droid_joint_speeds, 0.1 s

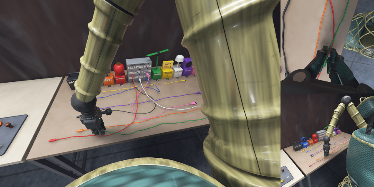R joints 144 -7 46 127 -46 -30 1, 449 125 48, 0 0 -100, -99 11 0, 11. Torso joints 558. Base. Head -13 44. Camera 130 -18 590, 70 -16 -70, -22 -98 0

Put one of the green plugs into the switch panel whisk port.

[0.12, 0.23, -0.14, -0.09, 0.30, -0.18, 0.20, 1.00, 0.000, 0.000, 0.000, 0.00, 0.00, 0.00]
